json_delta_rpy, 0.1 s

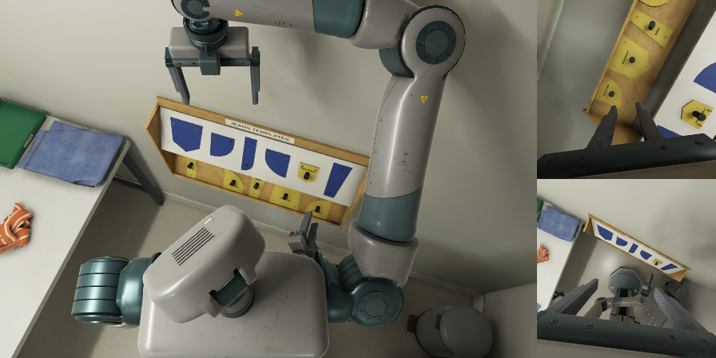R 441 37 1500, 0 0 -100, 0 -100 0, 128. L 366 -207 880, 84 -28 -47, 55 41 73, 43. Camera -15 -57 2142, 39 0 -92, -1 -100 0

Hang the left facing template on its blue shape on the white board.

{"right": {"position": {"x": 0.2, "y": -0.3, "z": -0.1}}, "left": {"position": {"x": 5.5, "y": -4.2, "z": -13.4}, "rotation": {"roll": -8.5, "pitch": 3.1, "yaw": 4.8}}}
